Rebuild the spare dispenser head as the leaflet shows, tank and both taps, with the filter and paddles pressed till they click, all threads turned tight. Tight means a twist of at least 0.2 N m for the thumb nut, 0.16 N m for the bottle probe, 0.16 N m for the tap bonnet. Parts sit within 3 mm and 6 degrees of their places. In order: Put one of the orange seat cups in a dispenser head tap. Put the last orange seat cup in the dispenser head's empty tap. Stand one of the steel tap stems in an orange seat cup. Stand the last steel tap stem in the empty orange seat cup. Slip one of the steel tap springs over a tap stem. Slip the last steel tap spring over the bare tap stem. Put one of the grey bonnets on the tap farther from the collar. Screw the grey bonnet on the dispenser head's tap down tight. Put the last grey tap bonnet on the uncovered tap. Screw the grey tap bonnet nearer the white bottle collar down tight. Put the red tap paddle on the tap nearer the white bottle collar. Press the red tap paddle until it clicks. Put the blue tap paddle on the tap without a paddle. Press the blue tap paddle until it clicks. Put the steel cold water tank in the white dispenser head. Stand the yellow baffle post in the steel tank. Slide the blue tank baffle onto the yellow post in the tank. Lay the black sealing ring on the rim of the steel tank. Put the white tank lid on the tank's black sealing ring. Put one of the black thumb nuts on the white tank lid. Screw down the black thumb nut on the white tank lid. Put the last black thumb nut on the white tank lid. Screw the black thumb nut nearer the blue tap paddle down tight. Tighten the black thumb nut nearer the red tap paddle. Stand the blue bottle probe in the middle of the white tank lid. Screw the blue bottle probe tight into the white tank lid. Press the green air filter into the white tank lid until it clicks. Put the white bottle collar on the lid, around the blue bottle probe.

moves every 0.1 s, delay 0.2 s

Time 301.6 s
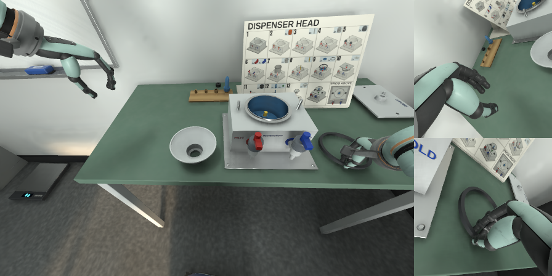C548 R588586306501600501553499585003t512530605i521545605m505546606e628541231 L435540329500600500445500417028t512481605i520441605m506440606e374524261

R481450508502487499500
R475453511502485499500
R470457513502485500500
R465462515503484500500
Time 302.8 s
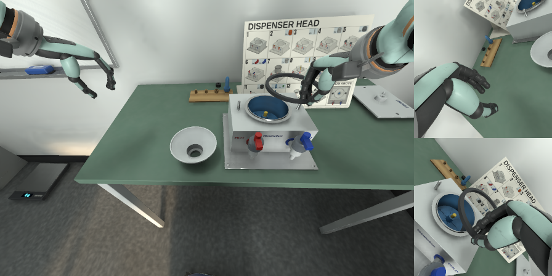C548 R549550324499599512487488598003t512530605i520545605m506546605e611544263 L435540329500600500445500417028t512481605i520441605m506440606e375524261

R497523500501495501500
R499512499
R500503499
hold
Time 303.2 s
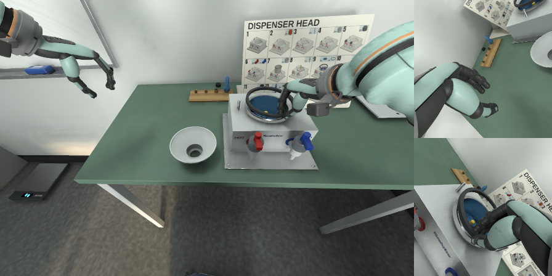C548 R544562326496599514474485595003t512530605i520545605m506546605e610553263 L435540329500600500445500417028t512481605i520441605m506440606e374524260

hold
R501497502496500496500
R501496505492500493500
R500498503493500495500
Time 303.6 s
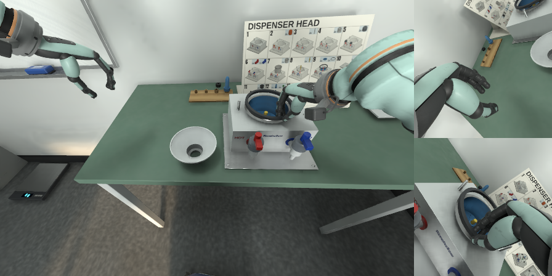C548 R545563327497599513474486596003t512530605i520545605m506546605e610552264 L435540329500600500445500417028t512481605i520441605m506440606e374524261

R500500500
R500501498
R501501498
R501500498
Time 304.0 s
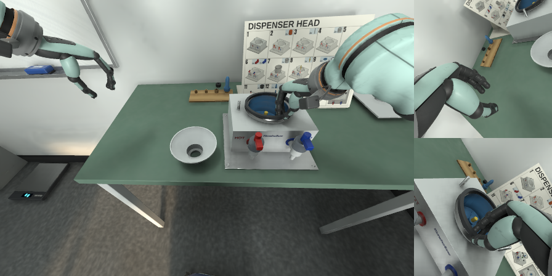C548 R545563328503600505473496596003t512530605i520545605m506546605e608550266 L435540329500600500445500417028t512481605i520441605m506440606e375524260

R501500498
hold
R501499497
R501499497501500500500
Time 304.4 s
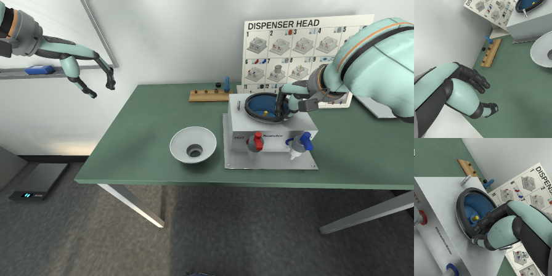C548 R545564327503600506473495596003t512530605i520545605m506546605e608550266 L435540329500600500445500417028t512481605i520441605m506440606e374524260

R500500499
R500500499
R501499499501500501500
R501499499
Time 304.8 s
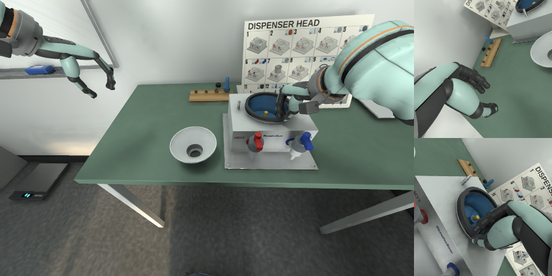C548 R545564327503600506473495596003t512530605i520545605m506546605e608551265 L435540329500600500445500417028t512481605i520441605m506440606e374524260

hold
hold
Rt501510497i499495498m499494497
Rt500503499i500498499m499498499
Rt500499500i500501500m500501500
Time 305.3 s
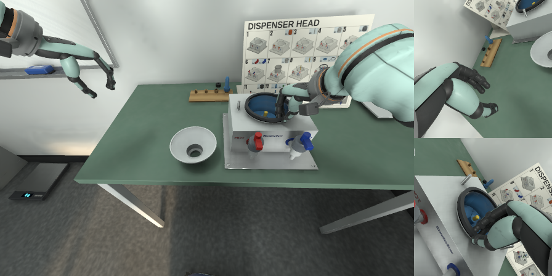C548 R545565327502600507473494596003t512530605i520545605m506546605e609551265 L435540329500600500445500417028t512481605i520441605m506440606e374524260

Rt500499500i500502500m500501500
Rt500498500i500502500m500502500
Rt500498500i500502500m500502500
Rt500495500i500506500m500506500
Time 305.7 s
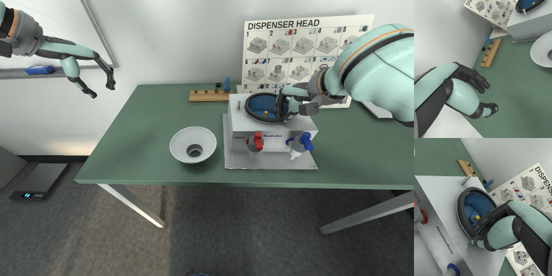C548 R545565327502600507473494596007t512528605i520547605m506548606e609551265 L435540329500600500445500417028t512481605i520441605m506440606e374524260

Rt501498500
Rm500503500
Rm499501500
Rt500501500
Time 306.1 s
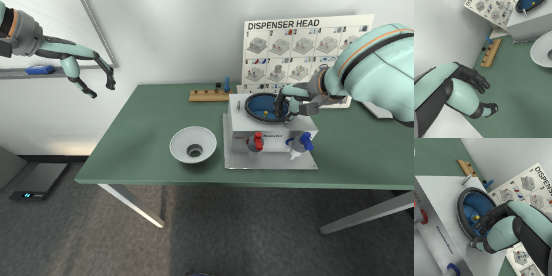C548 R545565327502600507473494596015t513525605i520553605m506553606e609551265 L435540329500600500445500417028t512481605i520441605m506440606e374524260

hold
R500497499
R500494499
R500491498
R501488498
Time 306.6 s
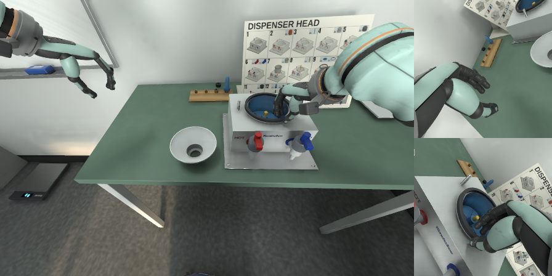C548 R545564327502600507473494596015t513525605i520553605m505553606e608550265 L435540329500600500445500417028t512481605i520441605m506440606e374524260

R501487499
R500491499
hold
hold
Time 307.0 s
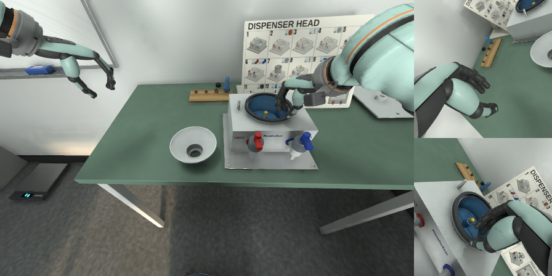C548 R545560327502600507473494596015t513525605i520553605m505553606e608548266 L435540329500600500445500417028t512481605i520441605m506440606e374524261

R502491499500498500500t500499500i500501500m500502500
R504483500500494500500t500493500i500507500m500507500
R509482502500490500500t500488500i500512500m500512500e500502500
R515484503500487501500t500486500i500513500m500513500
